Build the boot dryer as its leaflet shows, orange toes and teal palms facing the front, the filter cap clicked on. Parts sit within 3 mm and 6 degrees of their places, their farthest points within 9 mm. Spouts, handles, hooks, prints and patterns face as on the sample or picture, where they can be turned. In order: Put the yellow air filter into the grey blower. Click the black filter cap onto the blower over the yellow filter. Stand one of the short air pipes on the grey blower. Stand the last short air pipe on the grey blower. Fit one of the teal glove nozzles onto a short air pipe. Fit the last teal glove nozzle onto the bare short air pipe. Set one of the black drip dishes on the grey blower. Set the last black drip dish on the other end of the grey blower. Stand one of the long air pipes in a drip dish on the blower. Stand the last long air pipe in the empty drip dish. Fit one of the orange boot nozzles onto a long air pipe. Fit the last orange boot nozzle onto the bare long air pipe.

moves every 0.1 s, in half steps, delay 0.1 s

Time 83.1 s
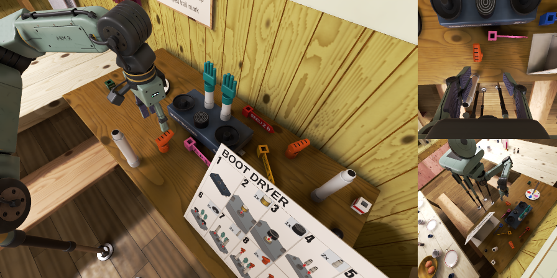C556 R461605337501600502567501426065e378566356

R386488479e391500472
R398500479e403510472
R419510484e424520479
R448514492
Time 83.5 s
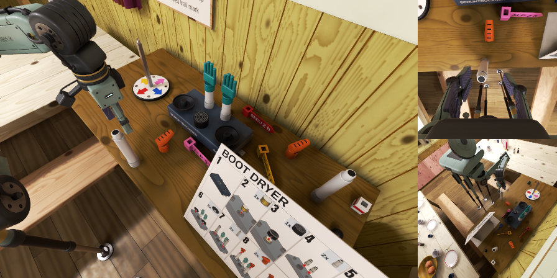C556 R437604332500600502567501426065e353568350

R471512496
hold
hold
hold
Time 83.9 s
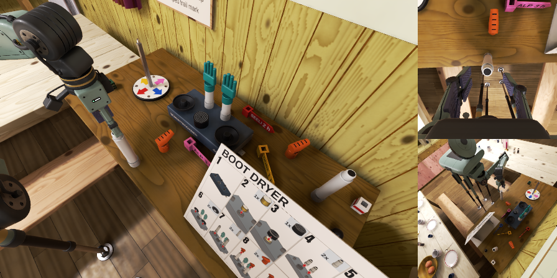C556 R434605332500600501567501426065e349570350

hold
hold
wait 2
R498516500498500498500
R498534498
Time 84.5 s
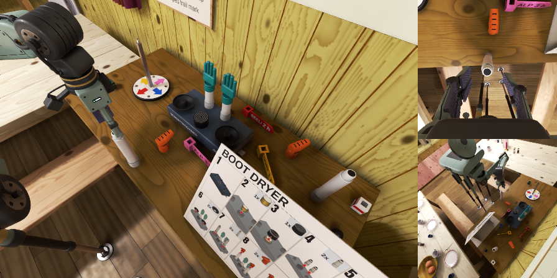C556 R434605332500600501567501426065e350570350

R498556498
R500566498
R500566500
R498558500500500500494e492524503
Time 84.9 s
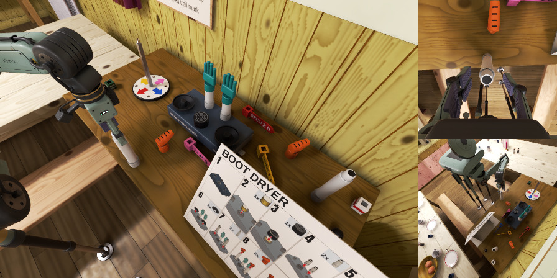C556 R433617332500600500567500426065e348576351

R498544500e492516501
R500528500
R500514500
hold
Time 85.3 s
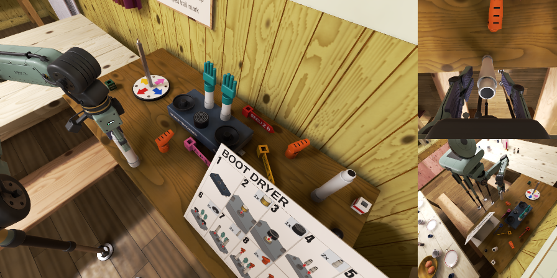C556 R433625332500600500567500426059e347580352

hold
R500498500500500500462
hold
hold
hold
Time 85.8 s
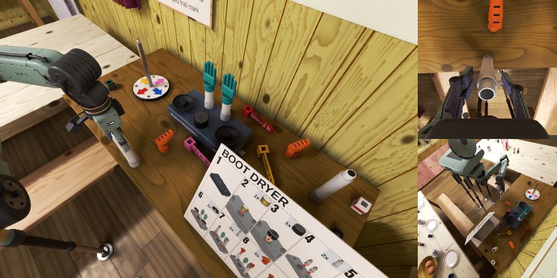C556 R433625332500600500567500426055e347580352

hold
hold
hold
hold
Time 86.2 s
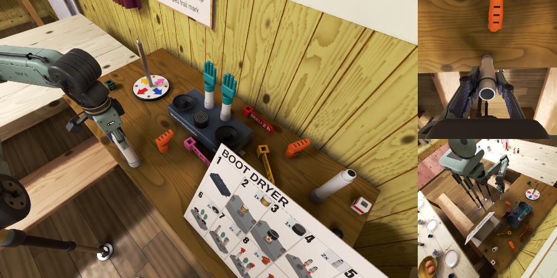C556 R433625332500600500567500426032e347580352

hold
hold
R502484510
R504468526
R513454557
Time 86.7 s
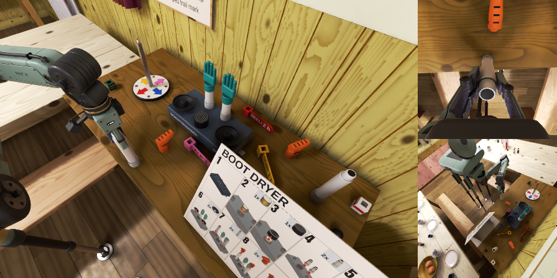C556 R433623333500600500567500426032e347579352

R521448584e513464494
R532444600e523446492
R542442603e540452500
R554442603e561468513
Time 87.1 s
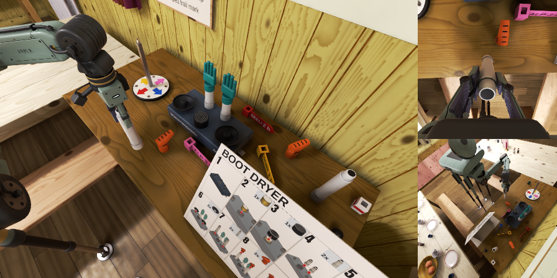C556 R437614347500600499567499426032e350574351

R564444601e576474519
R573448592e590474519
R582450589e602476517
R591462581e609484512
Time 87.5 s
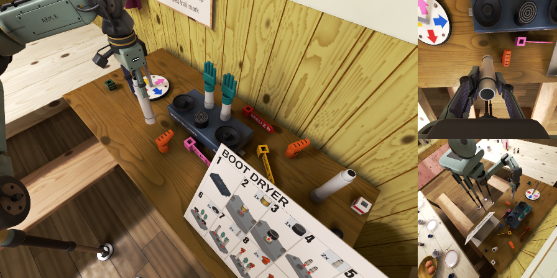C556 R450603368500600499567499426032e365568355

R599472580e619490508
R592494571e610500505
R578510563e593508502
R556518548e565512500
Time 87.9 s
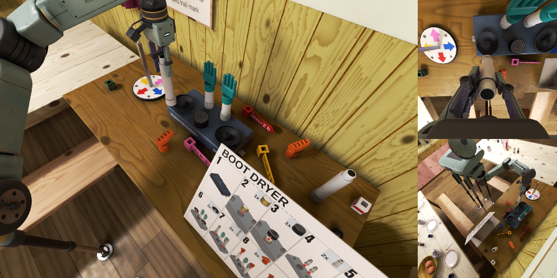C556 R470597385499600499567499426032e393567357

R535518531e540510500
R517510516
hold
hold
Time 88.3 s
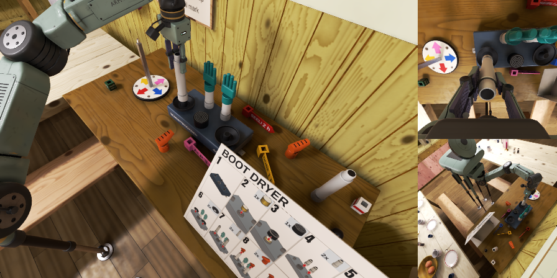C556 R476600391500600500567500426032e398568357

hold
hold
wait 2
R500510500
R500520498
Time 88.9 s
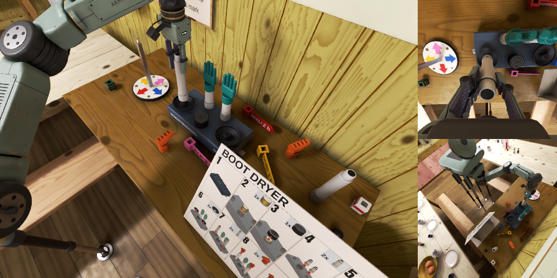C556 R476600391500600500567500426032e398568357

R500526498
R500524500
R500522500
R500522500
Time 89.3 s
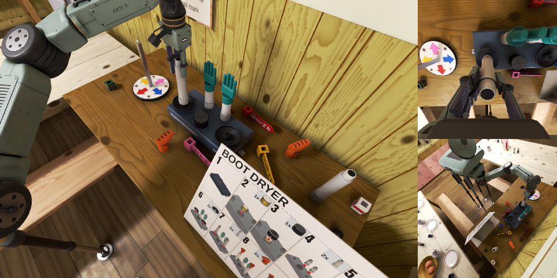C556 R476605391500600500567500426032e397570358

R500532502
R500536502
R500540502
R502540502
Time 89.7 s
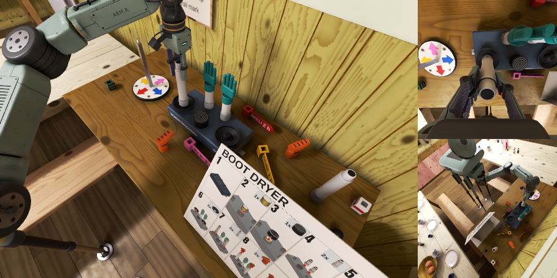C556 R476608391500600501567501426032e396572359

R502534502
hold
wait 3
R500510502e498498500
R500502502498500500520e500492498
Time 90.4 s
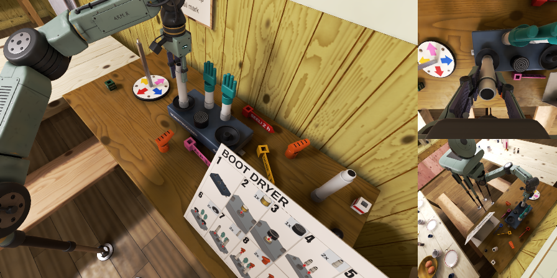C556 R476609391500600501567500426032e395573359

R500500500
R500498500
R500498500
hold
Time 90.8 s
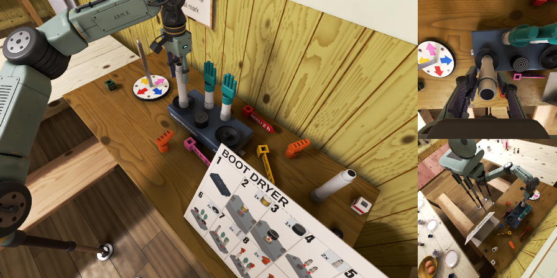C556 R476609391500600500567500426045e395572359

hold
R500496500
R500478500
R500456500
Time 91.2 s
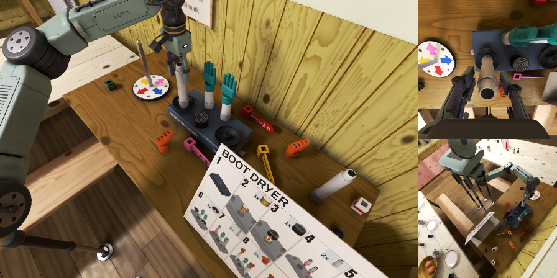C556 R476609391500600500567500426052e395572359

R500428500
R502410498500502500513e527458478
R514416484503510495500e521458479
R529436467509518491500e507468483
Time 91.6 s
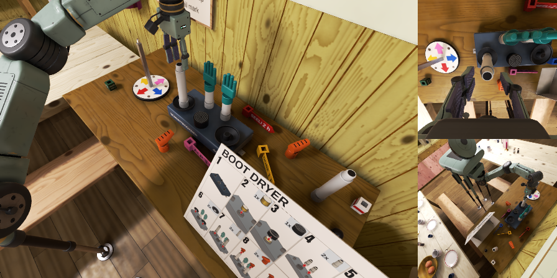C556 R477592390501600500565500424059e400564355

R550456446509522491500e514478486
R568468427507518491500e526482486
R573486424505512493500e534490487
R566498429503508495500e535496489
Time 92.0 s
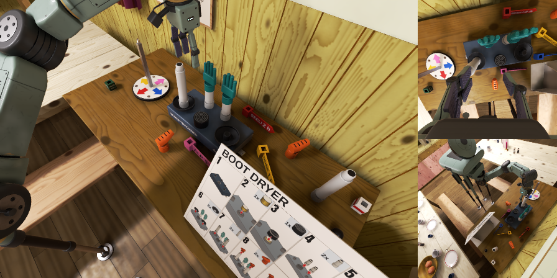C556 R488585379508600505555500417065e403561353

R547506450502506498500e527500492
R531504467
R514502484
hold
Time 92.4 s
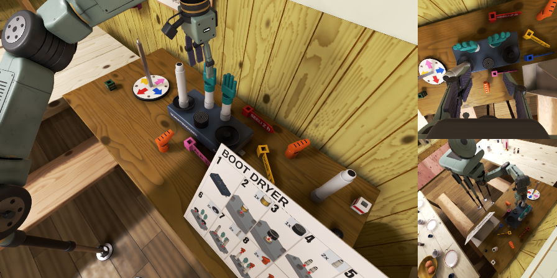C556 R497585369509599506552501415065e409560351

hold
hold
B501498499
B504493497
B508486493
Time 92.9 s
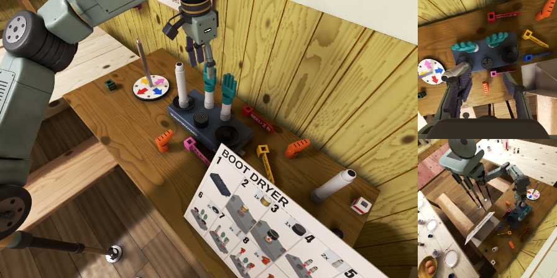C556 R498585368509599506552500415065e411560350

B512478489
B515471486
R502502500 B518465484
B520461482
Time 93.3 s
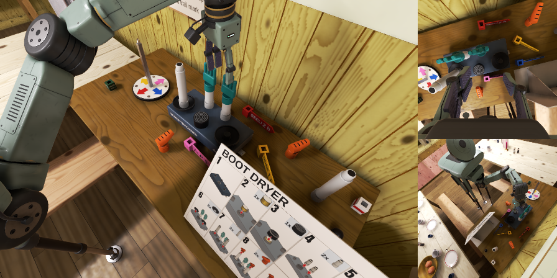C556 R512585362510599506550500413065e422560348

B521459481
B521458480
B521458480
B520461481
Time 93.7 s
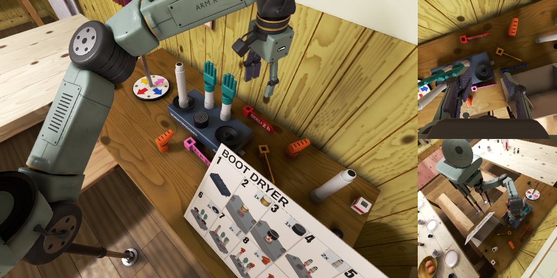C556 R538586350510599505545500411065e446560341

B519464483
B517468485
B513475488
B509482491
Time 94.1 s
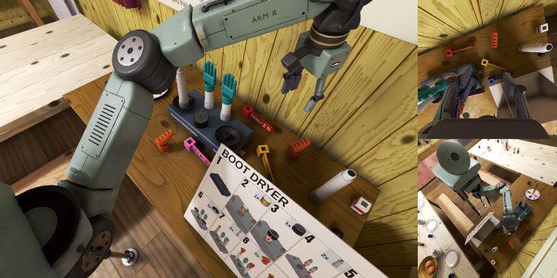C556 R560586339510599505540500409065e469560333

B505489495
hold
hold
hold
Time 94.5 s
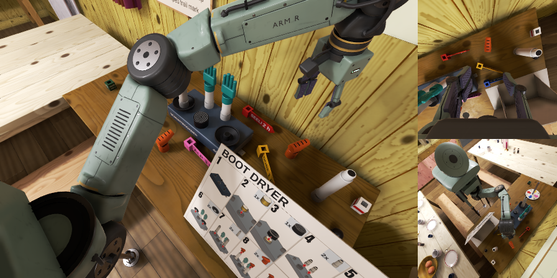C556 R565586335510599505539500408065e476560330

hold
hold
hold
hold
R515506481
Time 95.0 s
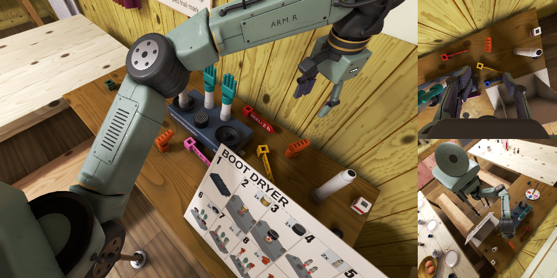C556 R565586335510599505539500408065e476560330

R532514461502504498500
R554524433501508496500
R568532417503510493500e546510481
R577540405502512490500e549512478
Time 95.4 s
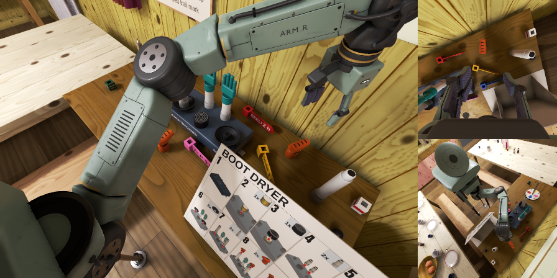C556 R571588328511599505537500407065e481562329

R578546401504516487500e549516478
R571552410504518487500e544524483
R561552422502518488500e539526488
R544544445500514490500e532532495
